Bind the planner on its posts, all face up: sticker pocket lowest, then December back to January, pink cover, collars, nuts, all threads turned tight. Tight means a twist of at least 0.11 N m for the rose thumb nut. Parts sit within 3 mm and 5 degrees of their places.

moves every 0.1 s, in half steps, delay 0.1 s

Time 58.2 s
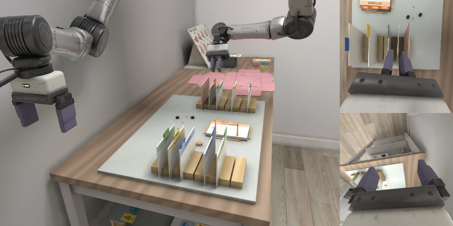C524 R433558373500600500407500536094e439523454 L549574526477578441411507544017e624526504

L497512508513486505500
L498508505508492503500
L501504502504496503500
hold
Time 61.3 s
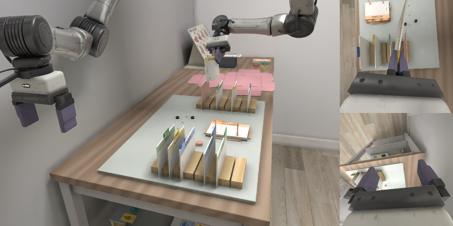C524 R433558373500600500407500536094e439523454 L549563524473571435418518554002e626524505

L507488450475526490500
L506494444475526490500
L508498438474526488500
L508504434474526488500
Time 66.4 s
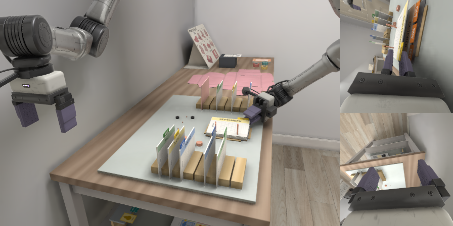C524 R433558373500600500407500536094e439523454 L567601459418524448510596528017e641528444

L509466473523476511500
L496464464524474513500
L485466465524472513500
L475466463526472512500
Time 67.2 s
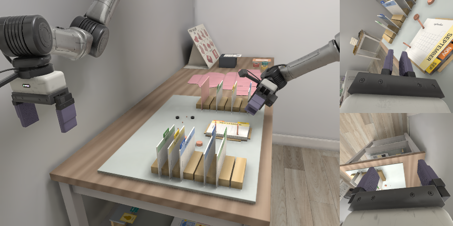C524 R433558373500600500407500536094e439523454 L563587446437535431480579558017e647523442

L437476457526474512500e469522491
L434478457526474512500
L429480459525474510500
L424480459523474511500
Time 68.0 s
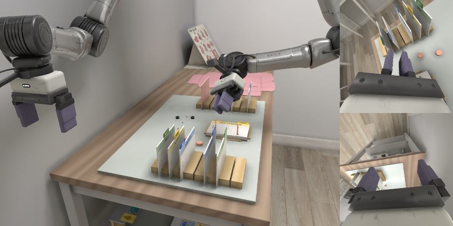C524 R433558373500600500407500536094e439523454 L533578428459554427443547567017e629535442

L431492469526474512500e429528506
L434492470526474512500e427524507
L440494474526474512500e430520508
L447496477526472512500
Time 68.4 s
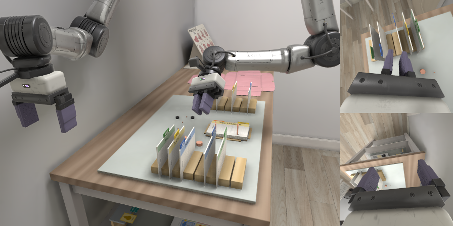C524 R433558374500600500407500536094e439523454 L517576421468565431427529561017e613541443

L455498482525472510500
L463500487525474510500
L473502491523476511500
L484502495520478510500
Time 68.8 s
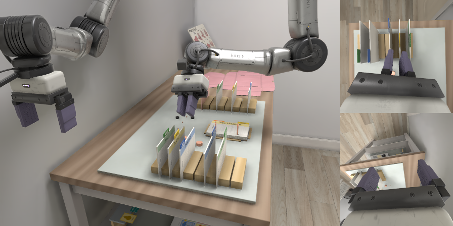C524 R433558373500600500407500536094e439523454 L507576417476575439413512548017e600544446

L490502498515484508500
L493502499512490505500
L497502499506494504500
hold
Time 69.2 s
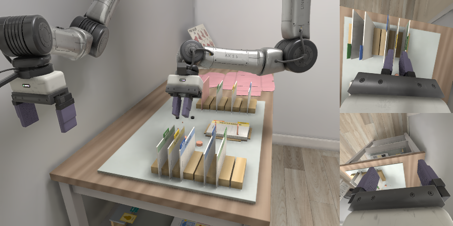C524 R433558374500600500407500536094e439523454 L504576416479582446407501538017e595545449

hold
hold
hold
L500518500
L500540500e501500497
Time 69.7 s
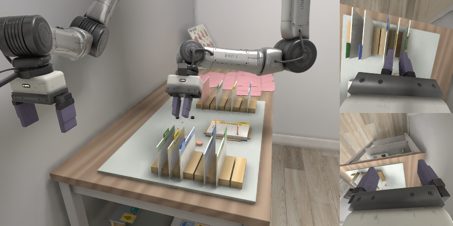C524 R433558373500600500407500536094e439523454 L504576416479582446407500537017e595545449

L500560500e499500498
L500568500e497500499
L501556502
L500536500500500500482
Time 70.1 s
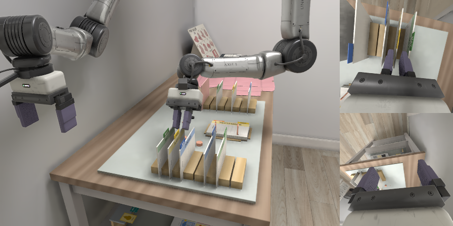C524 R433558373500600500407500536094e439523454 L504588416479582446407500537017e595545449

L500518500
hold
hold
L500500500
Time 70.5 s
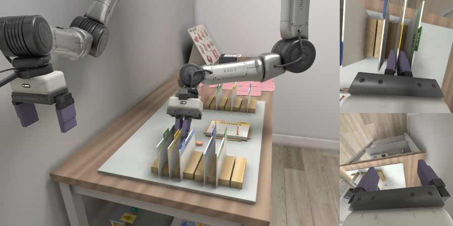C524 R433558373500600500407500536094e439523454 L504593416479582446407500537004e594545450

hold
hold
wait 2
L500478500
L500454500
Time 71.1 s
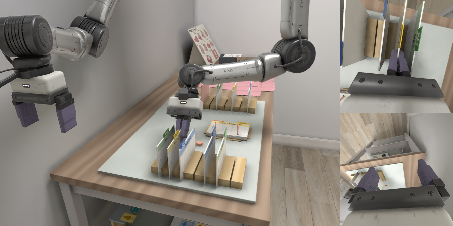C524 R433558373500600500407500536094e439523454 L504593416479582446407500537002e594545450

L500426500
L501406502499502498500e502500490
L504410507490510494500e505498484
L507428510480518492500
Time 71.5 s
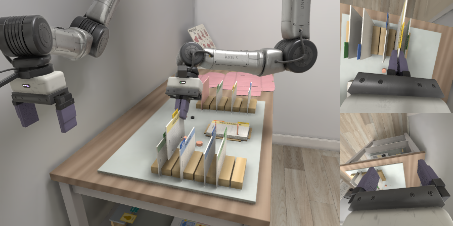C524 R433558374500600500407500536094e439523454 L504575417478581446408501538002e595545449

L515448517475524490500
L520462522474526488500
L526472525474526488500
L529478528475526490500
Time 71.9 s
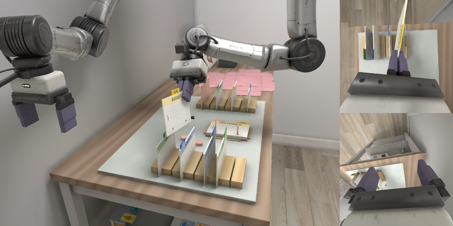C524 R433558373500600500407500536094e439523454 L507564421474572436417516553002e599544446

L536486532475526490500
L538494532474526488500e548488485
L542500535474526488500e550486484
L544504536474526488500e553484490
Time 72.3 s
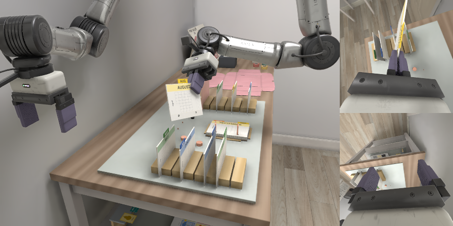C524 R433558374500600500407500536094e439523454 L515562428466561429431534563002e609542443

L548510539476526487500e555482493
L548514539477526489500e555480493
L550516538475526490500e553478494
L552520539475526490500e551476495
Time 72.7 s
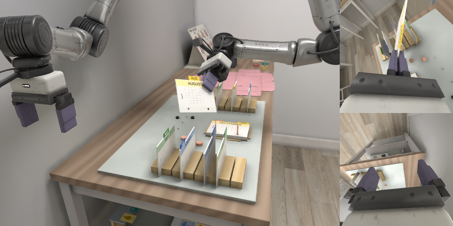C524 R433558373500600500407500536094e439523454 L526564436456551426447552567002e621538441

L552524539475526490500e548476494
L552526537476526487500e541476493
L550528533476526487500
L549530532475526490500
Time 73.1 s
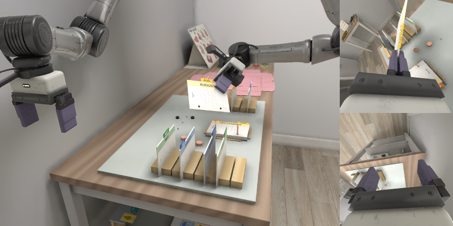C524 R433558373500600500407500536094e439523454 L538569445445541427466568564002e632533440

L548532530475526490500
L545532527474526488500
L542530522474526488500
L538530519477526489500
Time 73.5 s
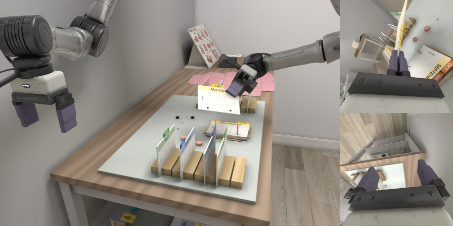C524 R433558374500600500407500536094e439522454 L548576451434532432484582554002e639528439

L535530516477526489500
L530528512475524490500
L525526506475524490500
L520524504477524489500e500494478
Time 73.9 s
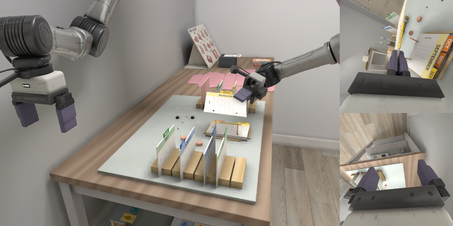C524 R433558373500600500407500536094e439522454 L555582454424525441500592539002e642526437

L513522500482520491500
L507522496488514493500
L504526498
L500526500497502499500
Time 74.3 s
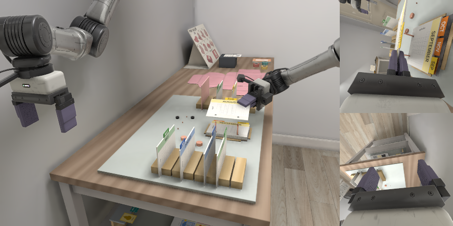C524 R433558373500600500407500536094e439523454 L558587454418523448510596527002e641525433

L498516501
hold
hold
hold
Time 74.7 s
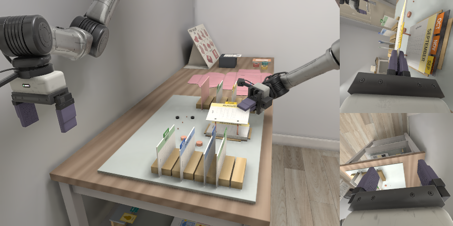C524 R433558373500600500407500536094e439523454 L558590454417523448510596526002e640526434

L501506502
L501514502502500499500
L498518501
L498518501
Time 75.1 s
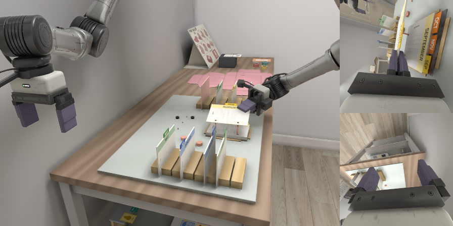C524 R433558373500600500407500536094e439523454 L558592454418524449511596527002e639527434

L500526500
L500532500
L500530500
L500522500
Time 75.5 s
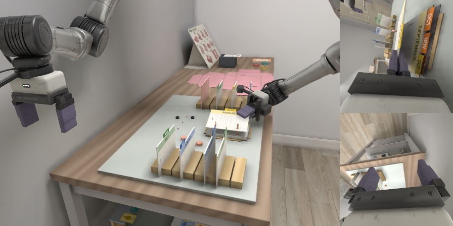C524 R433558373500600500407500536094e439523454 L558597454418523449511596527002e636529436

L500512500
hold
hold
hold
L500500500500500500515
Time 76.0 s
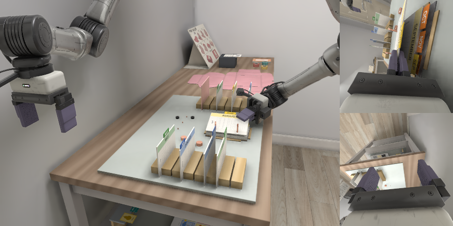C524 R433558373500600500407500536094e439523454 L558600454418524449511596527002e635530437

hold
hold
hold
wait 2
L510500506
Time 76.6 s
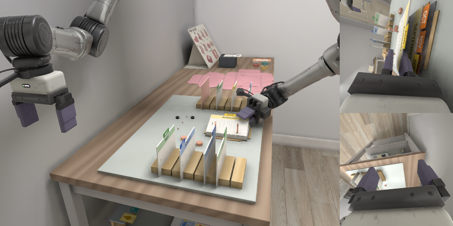C524 R433558373500600500407500536094e439523454 L558600454418524449511596527017e635530437

L528500517
L544496525503498501500
L548488525505494502500
L543474515512488505500
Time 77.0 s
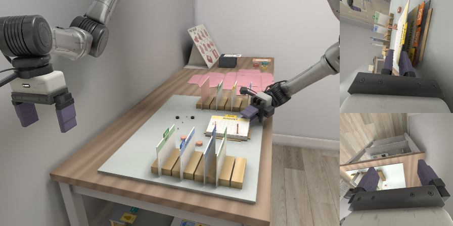C524 R433558373500600500407500536094e439523454 L563600457418524448510596528017e637529438

L535456503518480509500
L527448500523474511500e532476498
L520450508525474510500
L515454517524474513500
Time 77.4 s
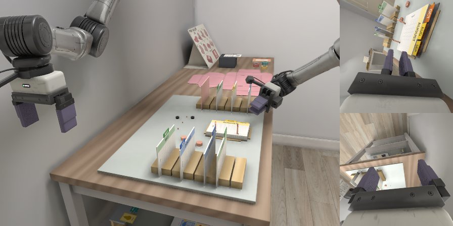C524 R433558373500600500407500536094e439523454 L571593459423526442502592538017e644524439

L512460525524474513500
L508464534526474512500
L504468540525472510500
L503472547523472511500
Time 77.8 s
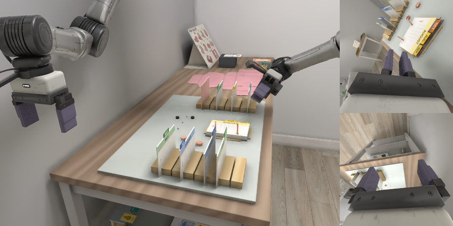C524 R433558373500600500407500536094e439523454 L574583464434533432483581556017e649522444

L501476553524474513500
L500480558524474513500
L498482559523474511500
L495486563525474510500e484512550
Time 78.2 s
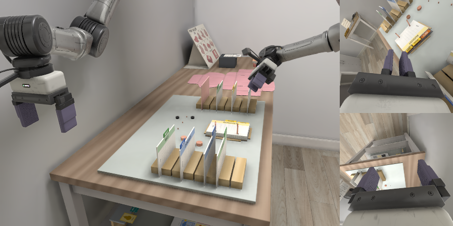C524 R433558373500600500407500536094e439523454 L575577476446541427464568565017e649523454

L494490565526474512500e483512551
L492492566526474512500e483510555
L492494566523474511500e482508558
L492496566525474510500e481506556
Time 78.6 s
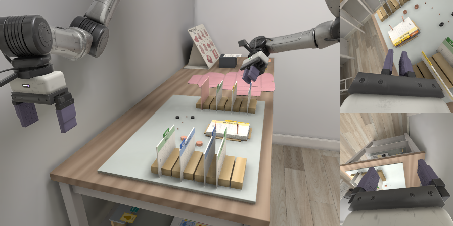C524 R433558373500600500407500536094e439523454 L574575490457552426446551567017e646526466

L491498564526474512500
L491500560526474512500
L492502557525474510500
L492504553525474510500
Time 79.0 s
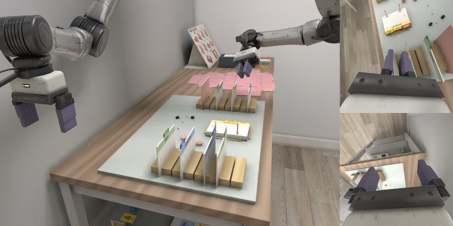C524 R433558373500600500407500536094e439523454 L572574504466562429429533563017e642526478

L492504548526474512500
L493506541526474512500
L495506536523474511500
L495506527522476509500
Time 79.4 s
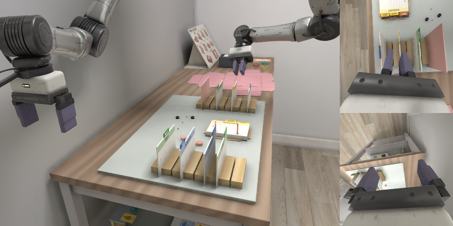C524 R433558373500600500407500536094e439523454 L571575515474573437416515552017e639525487

L498506519522480509500
L498504510517484507500e499500498
L500502504512488505500
L499502503
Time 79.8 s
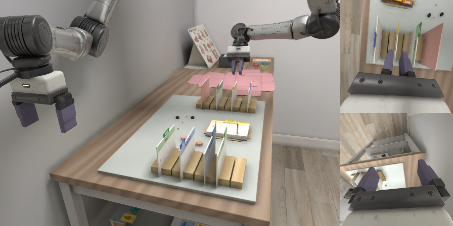C524 R433558373500600500407500536094e439522454 L570576519479581445408502539017e638524489

hold
L501500502500500500500
hold
hold
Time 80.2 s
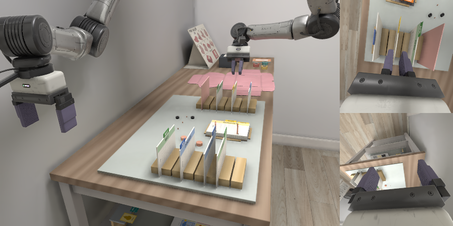C524 R433558373500600500407500536094e439522454 L570576520479582446407500536017e638524489

L499520498
L500542500
L500560500
L500566500
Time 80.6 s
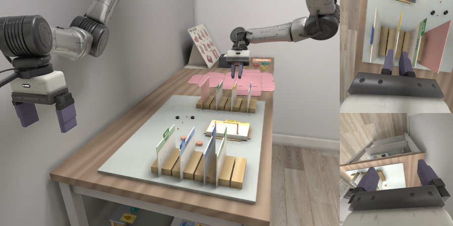C524 R433558373500600500407500536094e439522454 L570583520479582446407500536017e637525489

L499554498
L500536500
L502518499
hold
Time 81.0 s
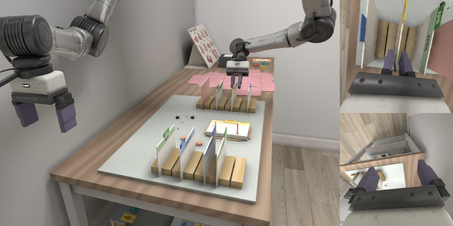C524 R433558373500600500407500536094e439522454 L570593520479582446407500536017e634527489

L500500500
L500500500500500500482
hold
L500500500
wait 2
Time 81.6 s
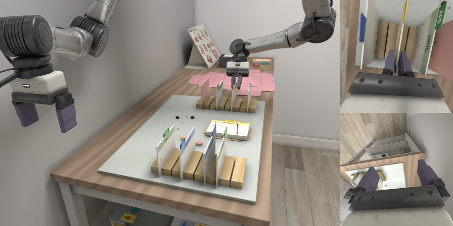C524 R433558373500600500407500536094e439522454 L570593519479582446407500536010e633528489

hold
hold
hold
L500478500e505500496
L500456500499502498500e512496497
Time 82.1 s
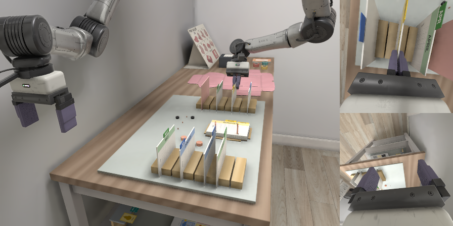C524 R433558373500600500407500536094e439522454 L570593519479582446407500536002e633528489

L500448500491508495500e513492503
L500448500483516493500e509494505
L497454495478522491500
L496464487475526490500
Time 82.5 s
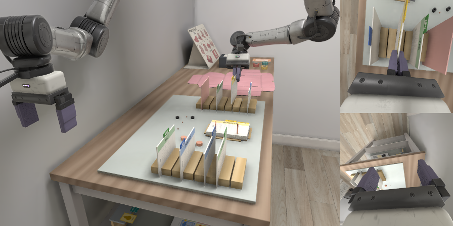C524 R433558373500600500407500536094e439523454 L570584519479580444409504540002e636526489

L494468478475526490500
L492470470474526488500e514490497
L490470462474526488500e519488493
L491470460474526488500
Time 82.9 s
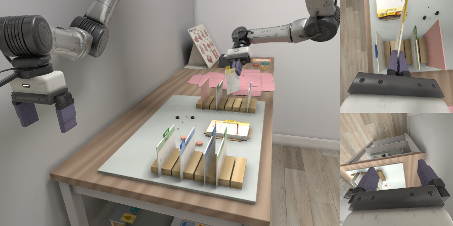C524 R433558373500600500407500536094e439523454 L568575515472569433420522556002e637526488

L489474450473526491500
L486476444475526490500
L487476442474526488500
L486478440474528488500
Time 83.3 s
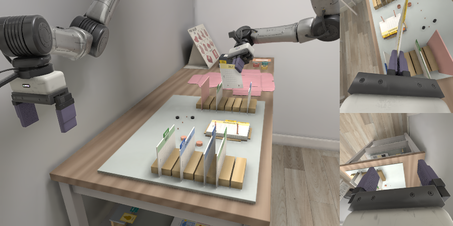C524 R433558373500600500407500536094e439522454 L566569504463558428435540565002e641526482

L486482435475528490500
L487486433475526490500e512504438
L487492433474526488500
L484496432472526489500
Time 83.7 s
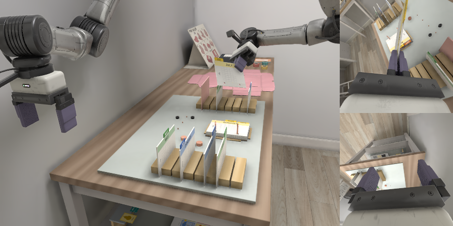C524 R433558373500600500407500536094e439522454 L563565491452548426453557567002e644526470

L487500433475526490500
L488504435475526490500
L489510436475526490500
L491516440474526488500e505494437
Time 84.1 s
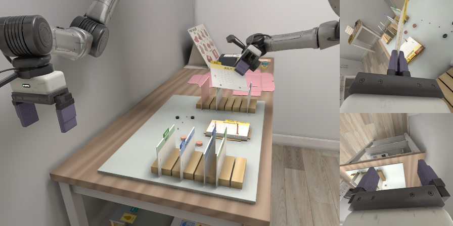C524 R433558373500600500407500536094e439523454 L560565476441538428472574562002e646525457

L494524443474526488500
L494530447475526490500
L495538453477526489500
L498546459476526487500
